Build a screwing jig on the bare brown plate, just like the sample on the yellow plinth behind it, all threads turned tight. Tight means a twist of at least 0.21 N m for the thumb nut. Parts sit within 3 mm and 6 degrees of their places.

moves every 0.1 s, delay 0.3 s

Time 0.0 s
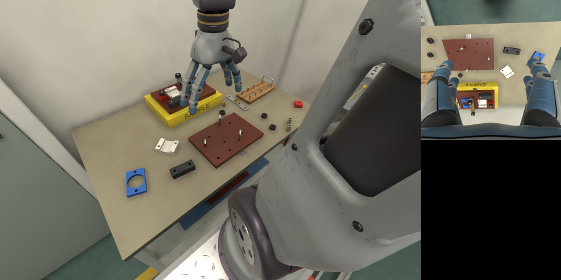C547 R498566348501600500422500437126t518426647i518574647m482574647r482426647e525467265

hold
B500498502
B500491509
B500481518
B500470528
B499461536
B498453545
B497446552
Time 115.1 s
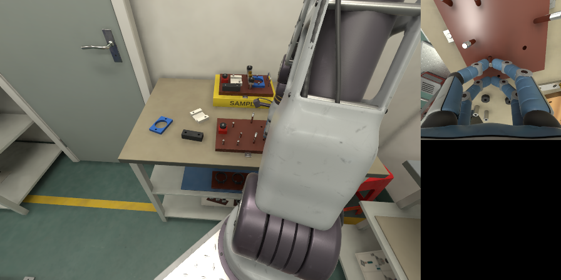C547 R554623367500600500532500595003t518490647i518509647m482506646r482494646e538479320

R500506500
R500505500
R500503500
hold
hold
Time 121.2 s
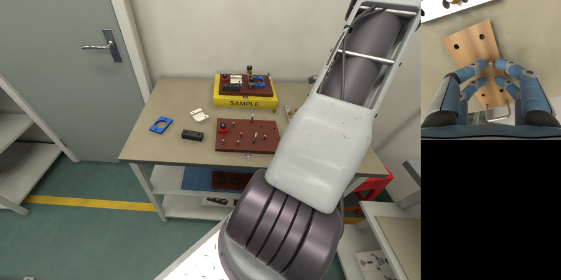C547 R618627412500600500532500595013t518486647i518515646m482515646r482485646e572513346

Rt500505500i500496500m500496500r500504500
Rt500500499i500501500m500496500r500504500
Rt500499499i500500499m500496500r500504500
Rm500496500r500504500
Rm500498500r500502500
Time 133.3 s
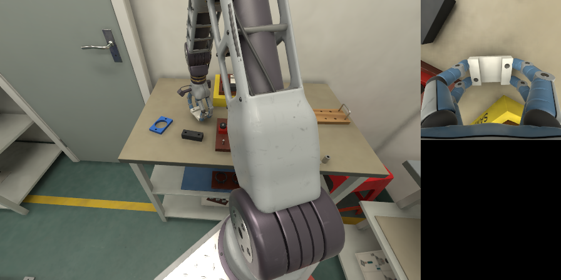C547 R487626406500600501447500585071t518456647i518543647m482543647r482456647e504494342

R540485471500518500500
R540488471500518500500
R540491471500518500500
R539495472499517500500
R537499473500517500500
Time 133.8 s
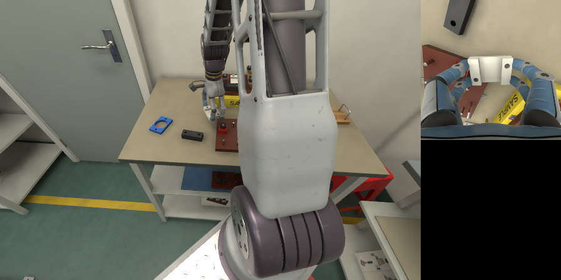C547 R504617394500600501473499596071t518456647i518543647m482543647r482456647e514483329

R529504479499515500500
R522506484500512499500
R513509491499508499500
R507508494
R503507498500502500500
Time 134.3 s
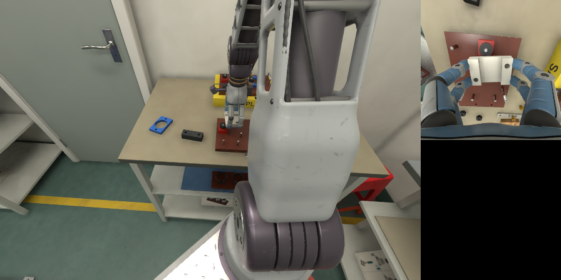C547 R521616382499600500501500600071t518456647i518543647m482543647r482456647e522479323

R502504499
hold
hold
hold
hold
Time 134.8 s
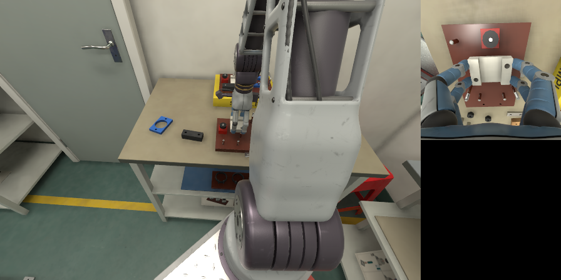C547 R524619379500600500507500600071t518456647i518543647m482543647r482456647e523479324

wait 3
R500501500
R500504500
R501506501
R501506501
R501506500
R500506500
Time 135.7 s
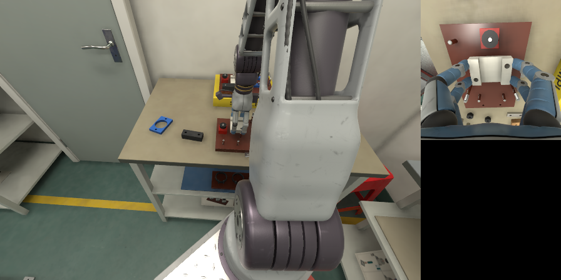C547 R524621380500600501507499600071t518456647i518543647m482543647r482456647e523480325

R500506500
R500506500
R500506500
R500506500
R500506500
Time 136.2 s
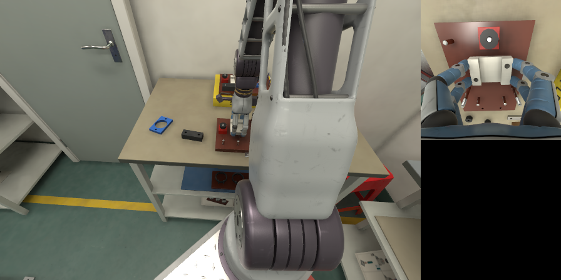C547 R524624380500600501507499600071t518456647i518543647m482543647r482456647e523481327

R500506500
R500506500
R500506500
hold
hold
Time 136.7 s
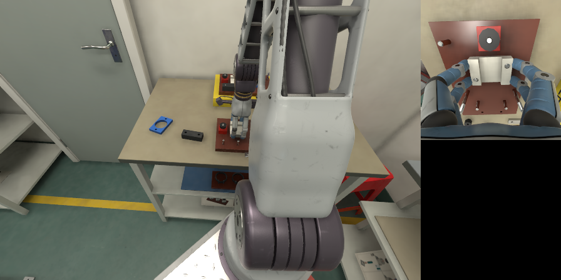C547 R524627380500600501507499600071t518456647i518543647m482543647r482456647e523483330

hold
R500501500t500505500i500492500m500491500r500509500
Rt500501500i500500501m500500501r500501500
R500501500t500499500i500501500m500501500r500499500
hold
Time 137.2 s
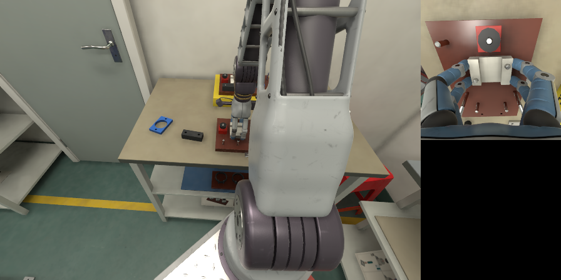C547 R524628380500600501507499600071t518456647i518543647m482543647r482456647e523483331

Rt500499500i500500499m500500499r500499500
Rt500499500i500501500m500501500r500499500
R500499500t500496500i500504500m500504500r500496500
R500497500i500503500m500503500r500497500
R500493500t500498500
R500490500
R500486500
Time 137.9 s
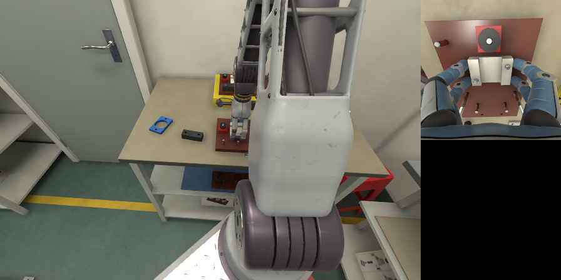C547 R524628380500600500507499600079t518452647i518547647m482547647r482453647e523483331

R499483500
R494484501500496500500
R488487502500492500500
R477492504499487500500
R468493505500483500500
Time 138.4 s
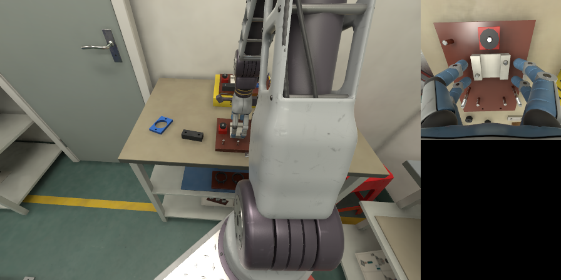C547 R524621380500600501507499600081t518451647i518548647m482548647r482452647e523480325

R460496506500481500500
R458497506500481500500
R455499507500481500500
R453500507500482500500
R451501508500482500500
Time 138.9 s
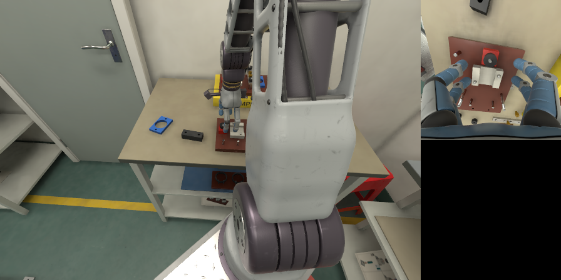C547 R510618382500600500481500598081t518451647i518548647m482548647r482452647e515480324

R451502508500481501500
R451502508500481501500
R451504508500481501500
R451504508500481500500
R452505508500482500500
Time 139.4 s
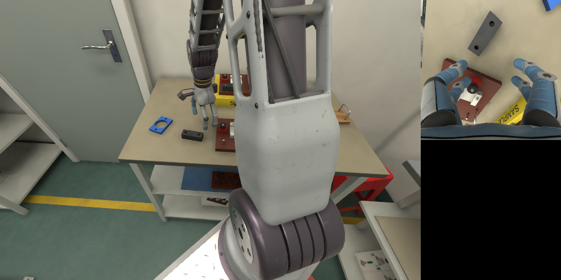C547 R486618386500600501450500587081t518451647i518548647m482548647r482452647e503483327

R453505507500482500500
R454506507500481501500
R456508507500481501500
R459509507500482501500
R467509505500484500500
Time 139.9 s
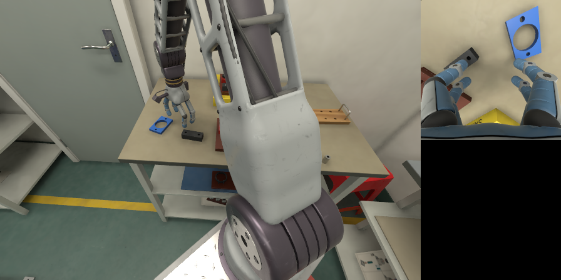C547 R462620390501600500425500566081t518451647i518548647m482548647r482452647e490490331

R477507503500487500500
R486507502500491500500
R491506502500495501500
R495505501
R497503501
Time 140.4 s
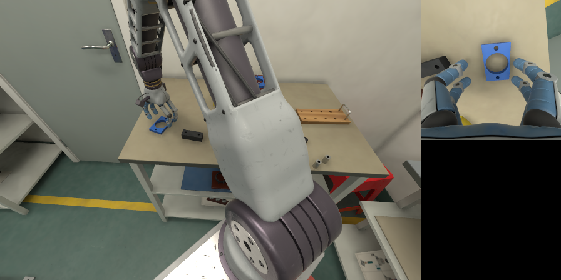C547 R445624392501600500410501543081t518451647i518548647m482548647r482452647e482496335

hold
R500501500
hold
hold
hold
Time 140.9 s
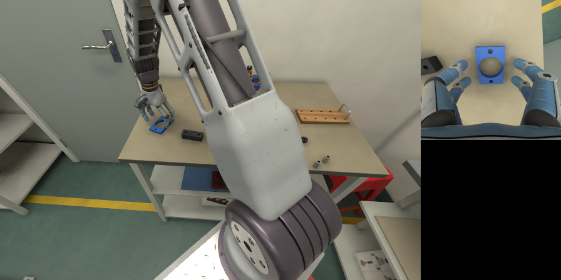C547 R443626393500600500409500541081t518451647i518548647m482548647r482452647e481498336

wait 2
R500505501t500504500i500497500m500496500r500504500
R501510502500499500500t500506500i500495500m500495500r500505500
R501514503m500495500r500505500
R501515502t500503500i500495500m500495500r500505500
R500513501t500499500i500499500m500499500r500501500
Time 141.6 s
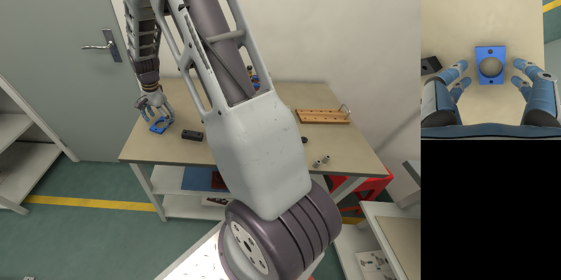C547 R444628393500600500409500541076t518455647i518546647m482546646r482454647e480499337

R500508500t500504500i500494500m500494500r500506500
R500504500t500501500i500499500m500499500r500501500
Rt500502500i500497500m500496500r500503500
Rt500501500i500499500m500501500r500500501
Rt500501500i500499500r500500501
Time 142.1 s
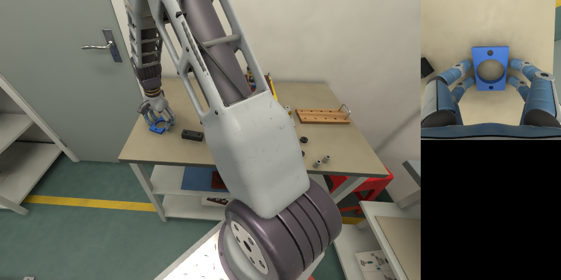C547 R444633394500600500408500540066t518459647i518541647m482540647r482460646e479501339

Ri500501500m500501500
Rt500503500i500497500m500496500r500504500
Rt500505500i500495500m500495500r500505500
Rt500505500m500495500
Rt500505500i500495500m500495500
Rt500499500i500500499m500499500r500505500
hold
Rm500501500
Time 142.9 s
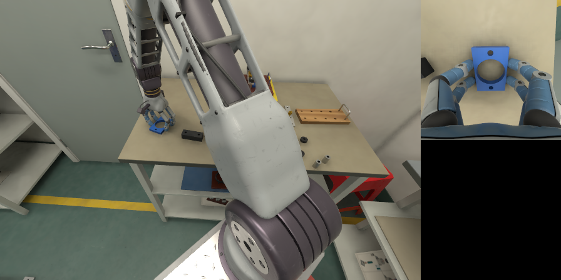C547 R444633394500600500408500540058t518463647i518537647m482537647r482460647e479501339

Ri500500501
Ri500500501r500505500
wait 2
Rt500504499i500494499m500494499r500506499
Rt500509499i500487498m500487498r500513498
Rt500513497i500481496m500482496r500518496
R500500500t500512498i500483497r500518497
R500498500t500512498m500484497
R500496500
R500493500
R502491499
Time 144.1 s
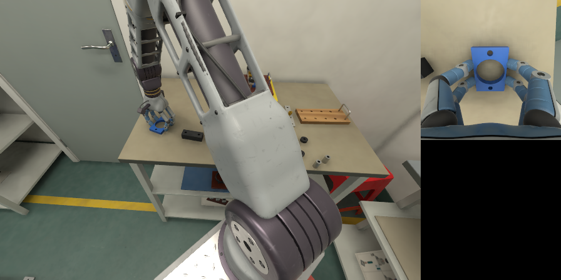C547 R444633394500600500408500540055t518464646i518535646m482534646r482463646e479501339

R506490499501499500500
R514489498501498500500
R523488497500497500500
R536486495499496500500
R547485493500495500500
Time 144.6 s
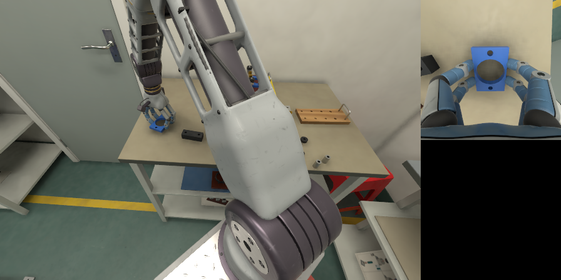C547 R446629393500600501408500539055t518464646i518535646m482534646r482463646e482498337

R555485492500495499500
R558487492500495499500
R558488492500495499500
R558488491500495500500
R558489491500495500500
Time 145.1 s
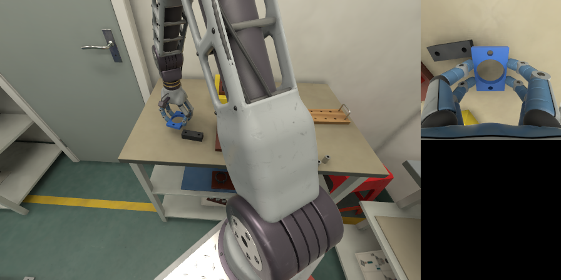C547 R469622390500600500405500532055t518464646i518535646m482534646r482463646e495488332

R559490492500495499500
R559491491500495499500
R559491491500495499500
R559491492500496499500
R559492492500495499500
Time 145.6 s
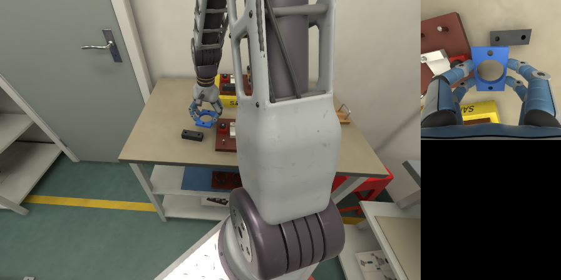C547 R498617385499600501403499523055t518464646i518535646m482534646r482463646e511481325

R559493492499495499500
R559494491499495499500
R559496492500495499500
R559498491500494499500
R551504493500495499500
